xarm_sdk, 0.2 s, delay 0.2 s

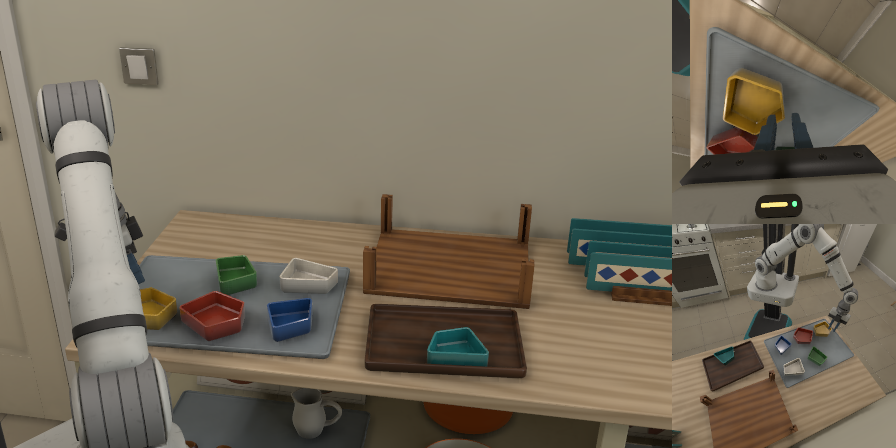R 357 504 78, 25 -11 -96, 36 93 -1, 22. Camera -283 -778 888, 60 66 -46, 73 -68 -1
arm.set_servo_cartesian([357.4, 504.3, 78.4, -179.4, 15.7, 158.8])
arm.set_gripper_position(167)

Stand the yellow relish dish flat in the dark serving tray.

arm.set_servo_cartesian([356.0, 502.9, 56.2, -179.9, 15.9, 159.1])
